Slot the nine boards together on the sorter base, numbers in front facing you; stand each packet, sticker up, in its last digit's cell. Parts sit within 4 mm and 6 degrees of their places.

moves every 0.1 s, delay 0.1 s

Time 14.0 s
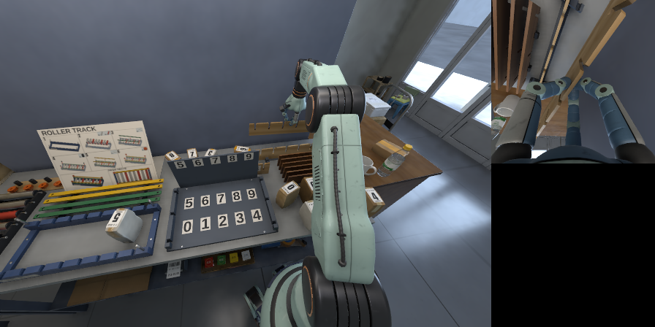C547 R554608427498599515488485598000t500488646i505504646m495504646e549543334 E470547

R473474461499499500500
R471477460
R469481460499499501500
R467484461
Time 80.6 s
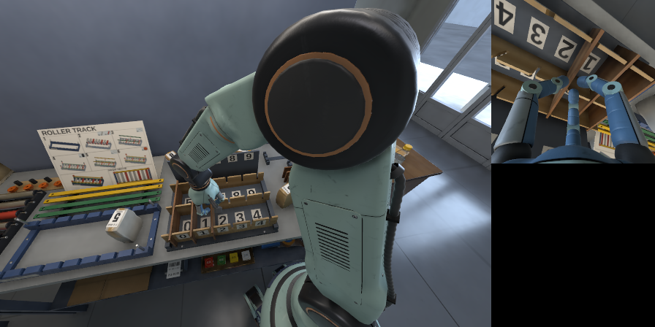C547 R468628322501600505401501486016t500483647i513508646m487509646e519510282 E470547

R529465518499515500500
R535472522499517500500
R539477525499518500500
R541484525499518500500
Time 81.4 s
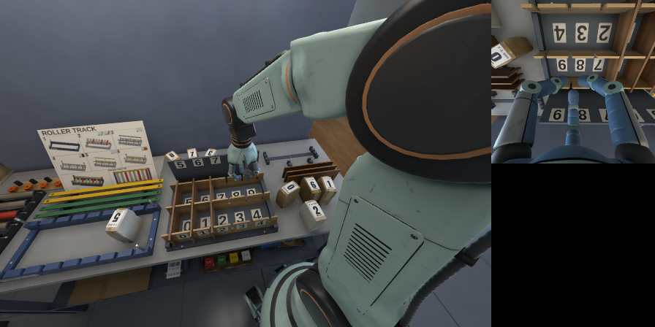C547 R500608342501600500407500536018t500483646i514509646m486509646e535504275 E470547

R543497527499518499500
R544499528499518499500
R544500527499518499500
R545501527500519499500
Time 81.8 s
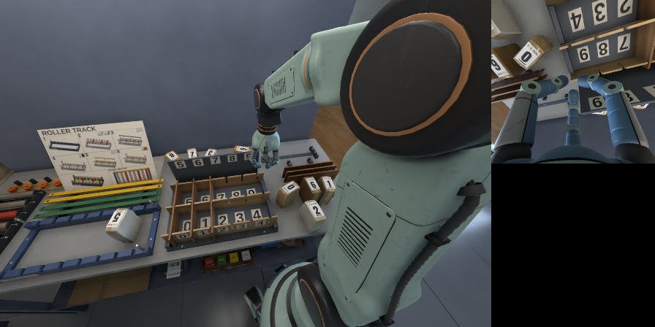C547 R519607354500600498420502560018t500483646i514509646m486509646e537505279 E470547

R544503527500519499500
R544505527499518498500
R543507527499518498500
R543510527499518498500
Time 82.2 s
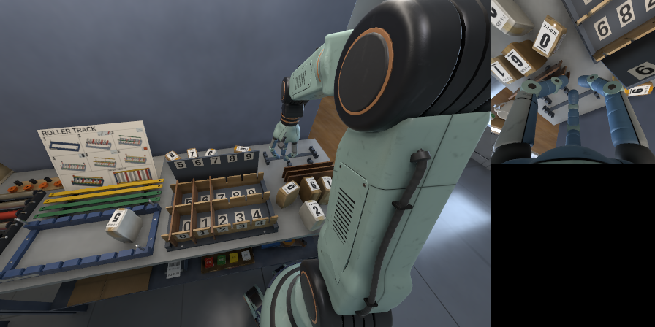C547 R541608368501600496444504583018t500483646i514509646m486509646e540509292 E470547

R542513525499518499500
R541519525500518499500
R538525524500518498500
R532533520499516498500
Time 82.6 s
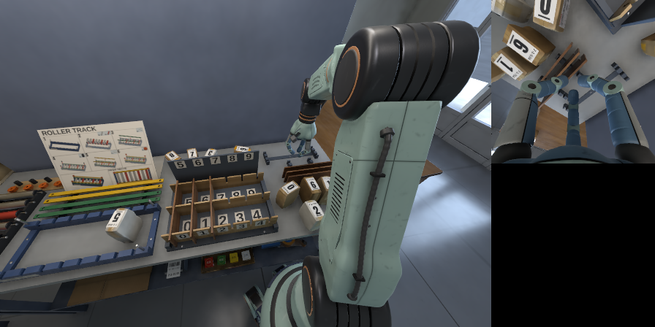C547 R557615378500600494465505593018t500483646i514509646m486509646e544514302 E470547

R525539515499513498500
R515537509500508499500
R507530504501504499500
R502517501
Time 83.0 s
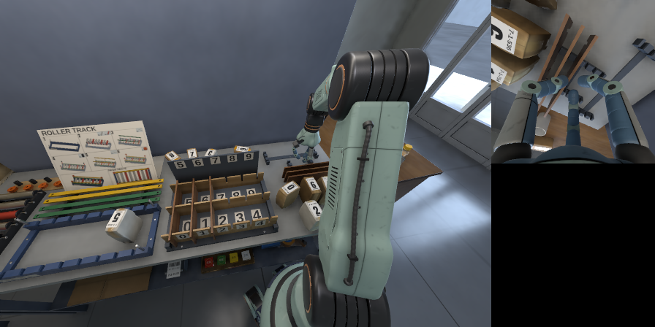C547 R566630383500600493481507598018t500483646i514509646m485509646e550523315 E470547

R500506500
hold
hold
R500507500
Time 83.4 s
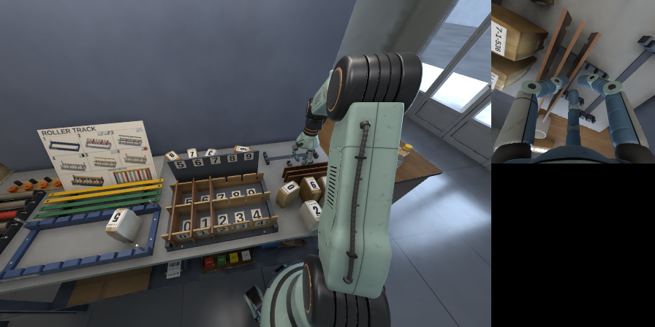C547 R566633384501600493482507598018t500483646i514509646m485509646e550524317 E470547

R501515500
R501517500
R500514499
R500512499
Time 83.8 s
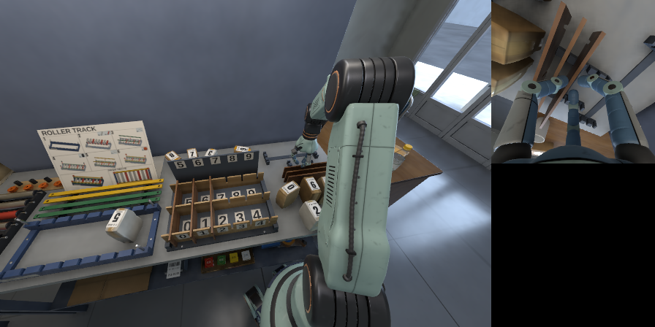C547 R567639384501600493482507598018t500483646i514509646m485509646e551526319 E470547

R500510500
hold
hold
R500500500
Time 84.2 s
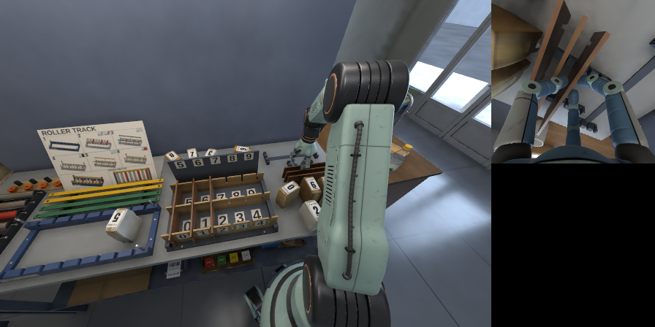C547 R567642384501600493482507598018t500483646i514509646m485509646e551528321 E470547

hold
Rt500504500i496498500m503497500
hold
Rt500504500i496497500m503497500
Rt500504500i496497500m504498500
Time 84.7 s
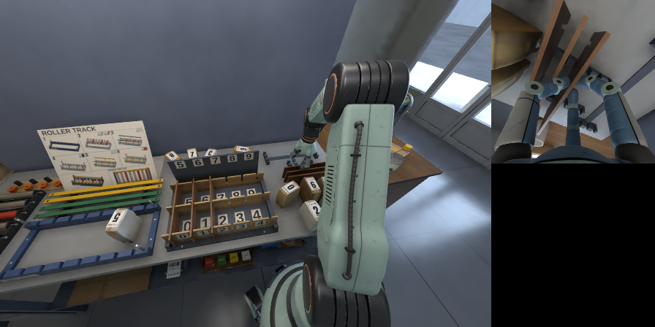C547 R567642384501600493482507598012t500486646i512507646m488507646e551528321 E470547

Rt500499500i496497500m504498500
Rt500499500i500499500m504498500
Ri501500500m505497500
Rm505497500
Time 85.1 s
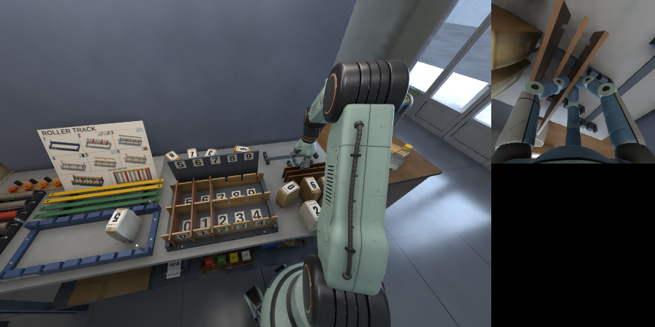C547 R567642384501600493482507598009t500485647i510506647m491506647e551528321 E470547

Rm505497500
Rt500510495i488493493m511493492
Rt500519490i477487484m521487483
Rt500526484i470483475m527483473
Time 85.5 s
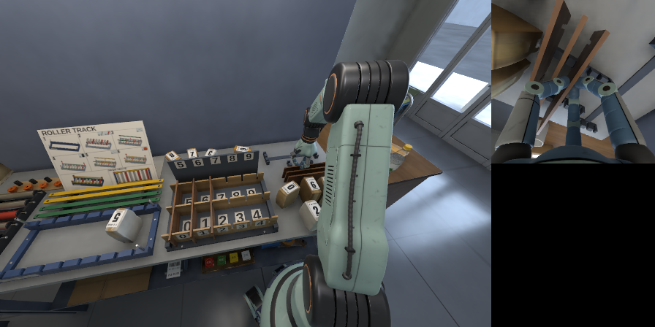C547 R567642384501600493482507598003t500486646i508504646m496504646e551528321 E470547

R500498500t500524485
R500490500
R500480500i473484477m526483475
R500470500
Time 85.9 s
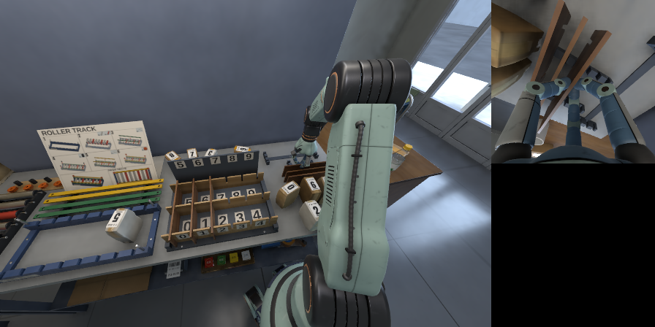C547 R567639384501600493482507598001t500488646i506504645m496504646e551527320 E470547

R499463499500499499500
R496456497500495500500
R492452494500491501500
R486451490500487501500
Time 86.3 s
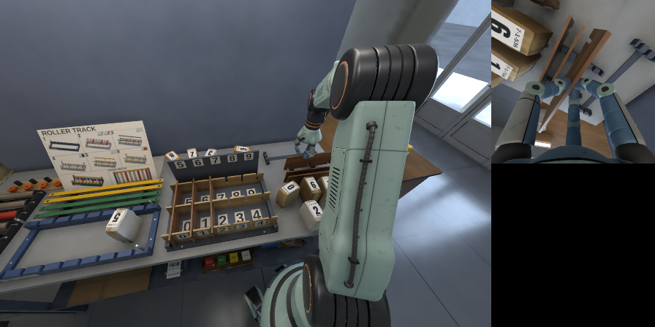C547 R565622383501600494477506597001t500488645i506504645m496504646e549521313 E470547

R480454487500484501500
R474458483501482501500
R471463480501482501500
R468466478500482501500
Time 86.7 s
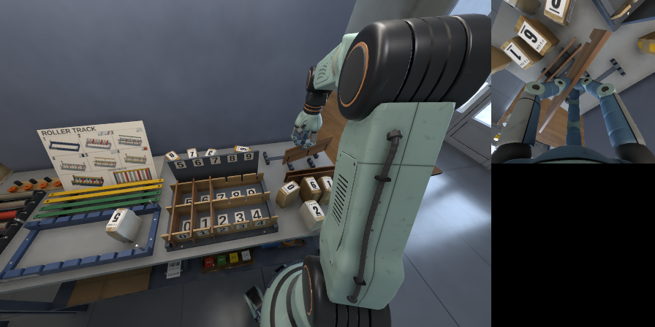C547 R556603376502600496454504589001t500488645i506504645m496504646e545513300 E470547

R465470476500482502500
R463474475501482502500
R462476474501482501500
R461479473500481501500
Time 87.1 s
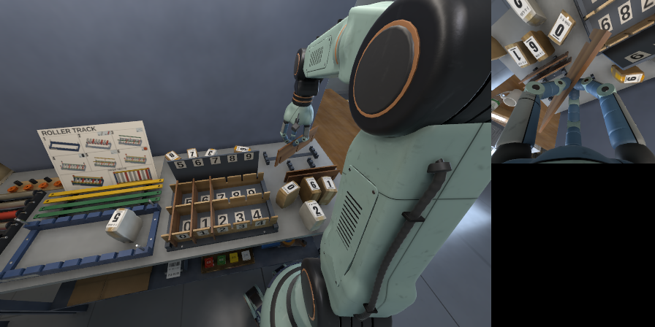C547 R541590365501600498431502573001t500488645i506504645m496504646e540507285 E470547

R460481472500481501500
R460483472501482501500
R460485472501482501500
R458487471501482501500
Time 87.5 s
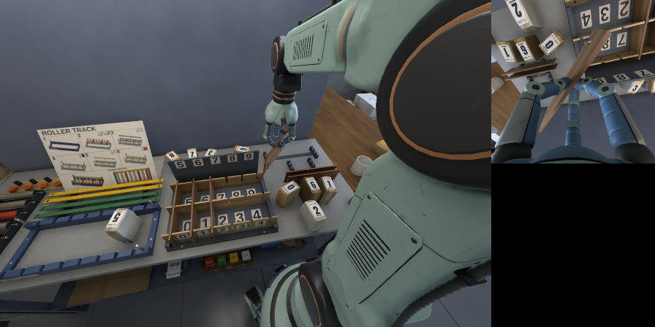C547 R523582352501600500414501550001t500488645i506504645m496504646e539503271 E470547

R458489471501482501500
R458492471500482501500
R458496470500482501500
R457502470501482501500
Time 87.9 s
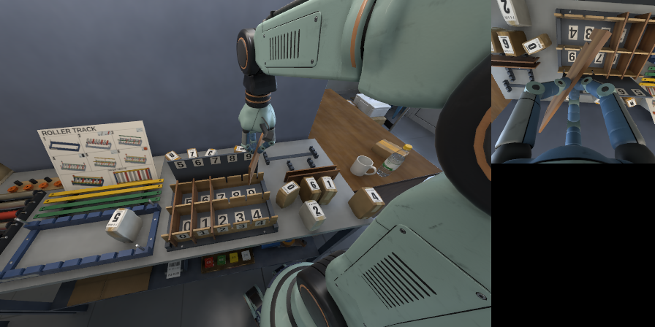C547 R505578339500600501403500525001t500488645i506504645m496504646e542502262 E470547

R458508471501482501500
R463518474501482500500
R470527480501484500500
R479537486500486501500
